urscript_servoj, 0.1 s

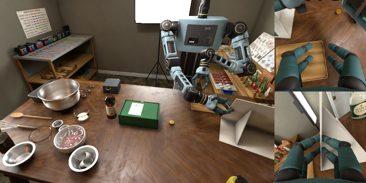R joints 34 -13 -18 49 78 -59 33, 557 157 1034, 16 96 -23, 83 -25 -50, 0, tips 18 -5 130, 19 8 129, -19 8 131, -19 -5 130. L joints 29 25 -69 133 9 -102 153, 363 19 1044, 51 -12 -85, -22 -98 1, 38, tips 19 27 131, 19 -27 131, -19 -28 131, -19 27 131. Torso joints 857. Base. Camera 1261 -219 1581, -81 -16 -56, -19 98 -1
servoj([0.5927, -0.2227, -0.3057, 0.8518, 1.3537, -1.0245, 0.5717]) # right
rq_move(255) # right
set_thumb([0.018, -0.005, 0.130]) # right
set_index([0.019, 0.008, 0.129]) # right
set_middle([-0.019, 0.008, 0.131]) # right
set_ring([-0.019, -0.005, 0.130]) # right
servoj([0.5076, 0.4296, -1.1963, 2.3161, 0.1591, -1.7851, 2.6665]) # left
rq_move(168) # left
set_thumb([0.019, 0.027, 0.131]) # left
set_index([0.019, -0.027, 0.131]) # left
set_middle([-0.019, -0.028, 0.131]) # left
set_ring([-0.019, 0.027, 0.131]) # left
set_torso([0.857])
set_base([0.000, 0.000, 0.0000])

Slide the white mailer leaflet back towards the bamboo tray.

servoj([0.5395, -0.1363, -0.2806, 0.9688, 1.3724, -1.1062, 0.6058]) # right
set_thumb([0.018, 0.016, 0.117]) # right
set_index([0.019, -0.019, 0.112]) # right
set_middle([-0.019, -0.024, 0.108]) # right
set_ring([-0.019, 0.024, 0.109]) # right
rq_move(166) # left
set_thumb([0.019, 0.028, 0.131]) # left
set_index([0.019, -0.028, 0.131]) # left
set_middle([-0.019, -0.027, 0.131]) # left
set_ring([-0.019, 0.028, 0.131]) # left
set_base([0.000, 0.000, -0.0002])
